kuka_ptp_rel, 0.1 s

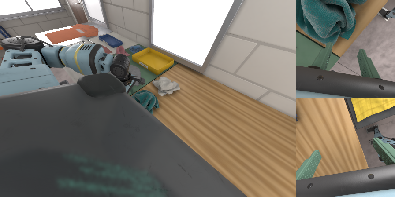R joints 102 99 -68 121 -81 101 -57, 308 -491 1072, 0 0 -100, -99 17 0, 110. L joints 94 90 -88 137 77 -79 -20, 313 384 932, 6 2 -100, -92 -38 -7, 53. Torso joints 462. Base. Head 45 52. Camera 131 53 1373, 44 44 -79, 71 -71 0

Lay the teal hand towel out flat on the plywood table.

L: PTP_REL {A1 -0.57, A2 0.27, A3 -0.22, A4 0.04, A5 -0.64, A6 0.79, A7 -3.40}
L: GRIP(50.2)
